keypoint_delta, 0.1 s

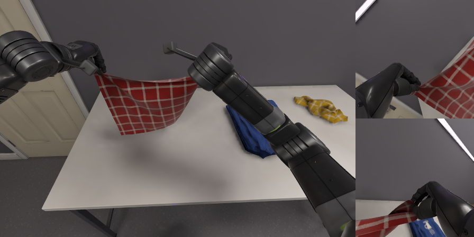R 93 263 501, -3 82 57, 44 -51 74, 0, tips 15 42 122, 21 56 125, 4 57 125, -13 52 121, -28 55 109. L -253 263 486, -2 88 48, -22 46 -86, 0, tips 14 -43 125, 24 -52 126, 4 -51 127, -13 -47 122, -27 -49 109. Base. Head -3 45. Camera 1486, 0 70 71, 100 0 0

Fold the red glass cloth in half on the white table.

R510505526502500501501500501t502508497i500495498m500497499r500500500l500500500 L508507522499497508499496507t504478492i496514494m501507496r500500500l500499500 B500500500
